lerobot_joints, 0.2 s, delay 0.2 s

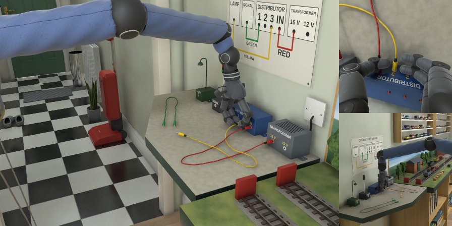R joints 100 4 -123 47 -74 17 30, 1050 -97 26, 12 -16 -98, -25 95 -18, 23, tips 0 -24 159, 15 21 160, -15 22 160. Torso joints 705. Base. Camera 560 -1212 577, 18 91 -38, 98 -21 -2
{"j1.pos": 100.2, "j2.pos": 3.7, "j3.pos": -123.0, "j4.pos": 47.4, "j5.pos": -73.5, "j6.pos": 17.5, "j7.pos": 29.8, "grip.pos": 15, "thumb_x.pos": 0.0, "thumb_y.pos": -23.6, "thumb_z.pos": 158.7, "index_x.pos": 15.2, "index_y.pos": 21.1, "index_z.pos": 159.7, "middle_x.pos": -15.2, "middle_y.pos": 21.7, "middle_z.pos": 159.8, "t1.pos": 705.5, "forward.pos": 0.0, "left.pos": 0.0, "turn_left.pos": 0.0}

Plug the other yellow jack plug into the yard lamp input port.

{"j1.pos": 100.2, "j2.pos": 3.8, "j3.pos": -123.0, "j4.pos": 47.5, "j5.pos": -73.6, "j6.pos": 17.5, "j7.pos": 29.8, "grip.pos": 15, "thumb_x.pos": 0.0, "thumb_y.pos": -22.9, "thumb_z.pos": 158.6, "index_x.pos": 15.2, "index_y.pos": 22.1, "index_z.pos": 159.7, "middle_x.pos": -15.2, "middle_y.pos": 22.0, "middle_z.pos": 160.2, "t1.pos": 705.6, "forward.pos": -0.1, "left.pos": 0.0, "turn_left.pos": 0.0}
